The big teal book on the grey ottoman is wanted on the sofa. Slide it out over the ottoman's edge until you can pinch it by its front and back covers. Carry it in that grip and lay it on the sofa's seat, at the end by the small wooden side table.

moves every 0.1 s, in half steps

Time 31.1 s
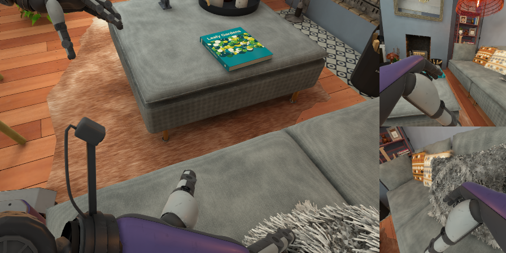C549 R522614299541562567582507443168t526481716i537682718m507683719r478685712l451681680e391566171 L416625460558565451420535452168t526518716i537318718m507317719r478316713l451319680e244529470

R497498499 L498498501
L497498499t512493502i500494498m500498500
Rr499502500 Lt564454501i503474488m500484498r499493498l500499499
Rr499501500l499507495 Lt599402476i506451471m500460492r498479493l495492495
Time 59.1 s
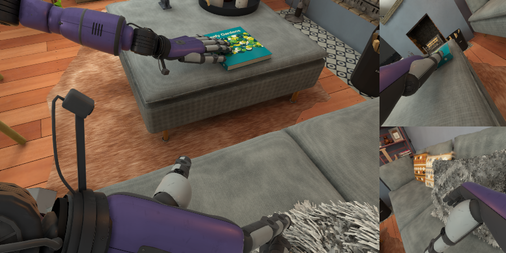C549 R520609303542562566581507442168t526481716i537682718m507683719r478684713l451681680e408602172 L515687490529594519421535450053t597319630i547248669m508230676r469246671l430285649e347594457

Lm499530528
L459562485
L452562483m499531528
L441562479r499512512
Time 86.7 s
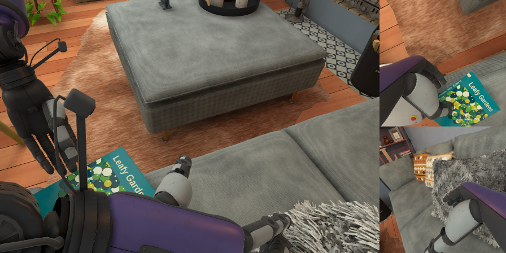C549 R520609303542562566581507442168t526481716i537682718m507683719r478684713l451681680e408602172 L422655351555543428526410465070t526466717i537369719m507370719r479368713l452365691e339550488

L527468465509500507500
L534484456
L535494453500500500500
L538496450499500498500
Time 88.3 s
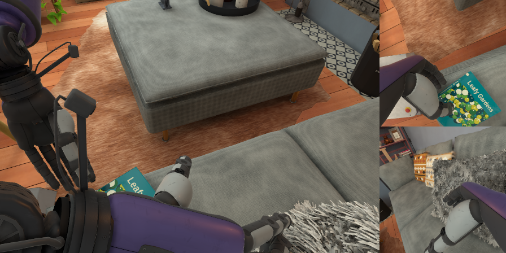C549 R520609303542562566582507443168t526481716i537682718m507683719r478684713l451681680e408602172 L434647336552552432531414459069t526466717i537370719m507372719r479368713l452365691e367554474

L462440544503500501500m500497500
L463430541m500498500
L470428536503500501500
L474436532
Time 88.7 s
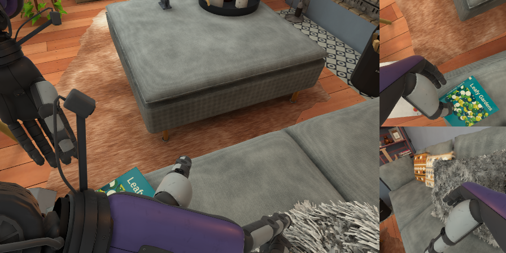C549 R520609303542562566582507443168t526481716i537682718m507683719r478684713l451681680e408602172 L427633345551554433532416457070t526466717i537370719m507370719r479368713l452365691e358544482

L481450523501502502500
L486466514
L492482508
hold
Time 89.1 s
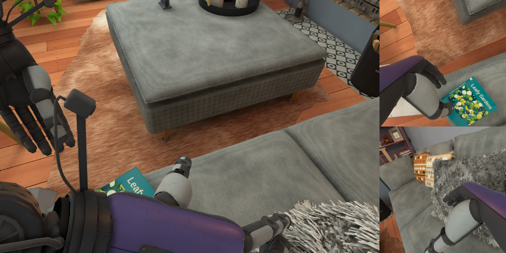C549 R520609303542562566582507442168t526481716i537682718m507683719r478684713l451681680e408602172 L424627348550555433533416456070t526466717i537370719m507370719r479368713l452365691e354539486

hold
hold
hold
hold
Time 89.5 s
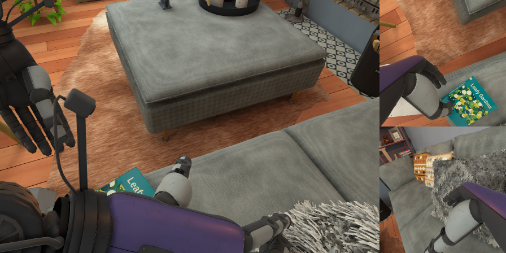C549 R520609303542562566581507442168t526481716i537682718m507683719r478684713l451681680e408602172 L424627348550554433533416457070t526466717i537370719m507370719r479368713l452365691e354539486

hold
hold
hold
hold
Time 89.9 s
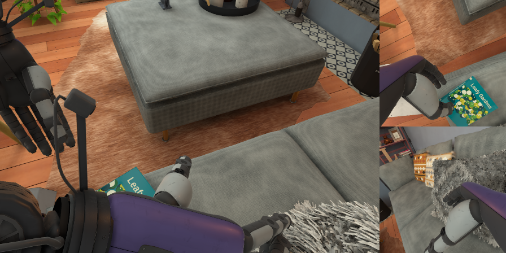C549 R520609303542562566581507442168t526481716i537682718m507683719r478684713l451681680e408602172 L424627348550554433533416457070t526466717i537370719m507370719r479368713l452365691e354539486

hold
hold
hold
hold
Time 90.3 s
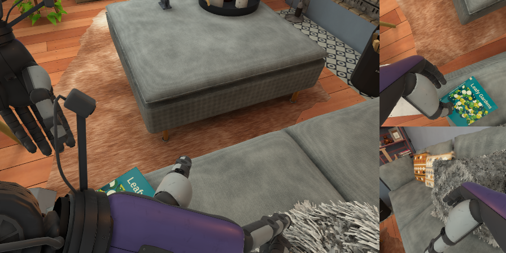C549 R520609303542562566581507442168t526481716i537682718m507683719r478684713l451681680e408602172 L424627348550554433533416457070t526466717i537370719m507370719r479368713l452365691e354539486

hold
hold
hold
hold
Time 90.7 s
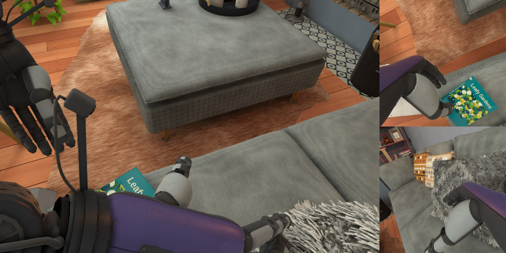C549 R520609303542562566581507442168t526481716i537682718m507683719r478684713l451681680e408602172 L424627348550554433533416457070t526466717i537370719m507370719r479368713l452365691e354539486

done
